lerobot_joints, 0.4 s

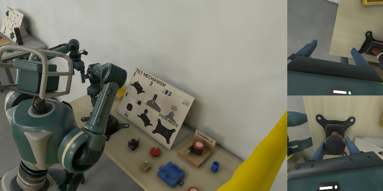R joints 137 -7 -122 89 -36 65 147, 378 82 125, 0 0 -100, 98 20 0, 64. L joints 104 63 -82 101 101 -109 35, 430 325 164, 0 0 -100, -10 -100 0, 110. Torso joints 255. Base. Camera -284 -748 926, 64 50 -58, 64 -77 5
{"right_j1.pos": 137.3, "right_j2.pos": -7.4, "right_j3.pos": -122.2, "right_j4.pos": 89.0, "right_j5.pos": -35.7, "right_j6.pos": 64.7, "right_j7.pos": 147.3, "right_grip.pos": 58, "left_j1.pos": 104.1, "left_j2.pos": 62.6, "left_j3.pos": -81.9, "left_j4.pos": 101.3, "left_j5.pos": 101.0, "left_j6.pos": -109.0, "left_j7.pos": 35.3, "left_grip.pos": 100, "t1.pos": 255.0, "forward.pos": 0.0, "left.pos": 0.0, "turn_left.pos": 0.0}

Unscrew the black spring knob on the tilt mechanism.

{"right_j1.pos": 137.3, "right_j2.pos": -7.3, "right_j3.pos": -122.2, "right_j4.pos": 89.2, "right_j5.pos": -35.7, "right_j6.pos": 64.6, "right_j7.pos": 147.5, "right_grip.pos": 22, "left_j1.pos": 104.2, "left_j2.pos": 62.6, "left_j3.pos": -81.9, "left_j4.pos": 101.3, "left_j5.pos": 101.1, "left_j6.pos": -109.0, "left_j7.pos": 35.3, "left_grip.pos": 100, "t1.pos": 255.0, "forward.pos": -0.1, "left.pos": -0.1, "turn_left.pos": 0.0}
